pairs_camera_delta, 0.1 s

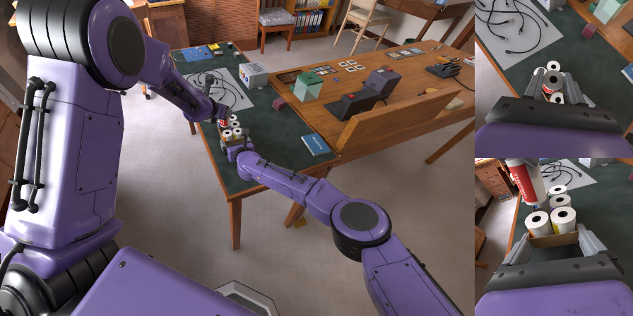R -14 -69 801, -26 -46 85, 96 -22 17, 87. L -51 -176 747, 33 -13 94, 91 32 -27, 39. Camera 605, 0 -63 -78

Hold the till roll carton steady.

R: position x=+0 y=+0 z=+0 rotation rx=+0.0 ry=+0.1 rz=+0.1 grip=-2 | L: position x=+0 y=+1 z=+1 rotation rx=+0.0 ry=-0.1 rz=+0.0 grip=-12
